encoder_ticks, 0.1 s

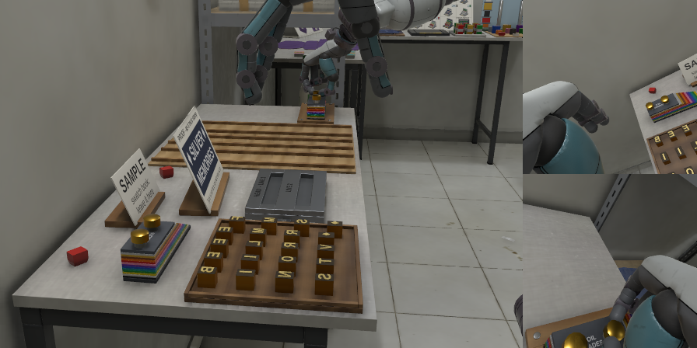R joints 97 83 -87 117 42 -71 90, 633 -529 64, 2 2 -100, 73 -69 0, 8, tips 23 37 133, 26 77 135, 9 55 80. L joints 61 95 -24 127 72 -70 50, 580 468 292, 0 0 -100, -98 -20 0, 119, tips 22 14 152, 30 -130 154, 6 -130 154. Torso joints 443. Base. Camera 545 1114 415, 14 -93 -34, -99 -15 0
3149,2995,1063,3376,2527,1242,3069,8,23,37,133,26,77,135,9,55,80,2738,3129,1777,3492,2868,1247,2616,119,22,14,152,30,-130,154,6,-130,154,443,0,0,2048

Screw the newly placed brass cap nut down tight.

3144,2998,1068,3378,2524,1249,3049,7,23,37,133,26,77,135,9,55,80,2738,3133,1775,3495,2870,1251,2618,119,22,14,152,30,-130,154,6,-130,154,443,0,0,2048
